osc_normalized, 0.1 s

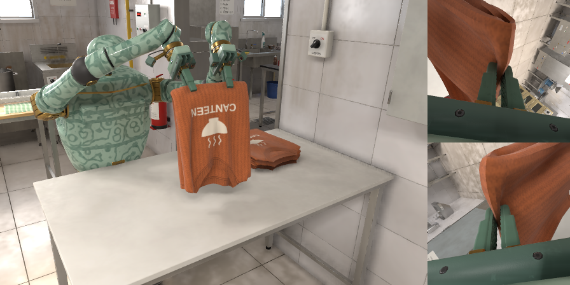R 663 47 421, 70 -2 -72, -70 17 -69, 7. L 690 170 422, 63 -29 -72, 70 -17 69, 8. Base. Camera 1527 -550 652, -73 58 -36, 62 79 2

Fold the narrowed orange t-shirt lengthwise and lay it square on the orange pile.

[0.008, 0.015, 0.001, 0.003, -0.010, -0.021, 0.88, 0.019, 0.014, 0.003, -0.007, -0.007, -0.018, 0.87, 0.000, 0.000, 0.000]
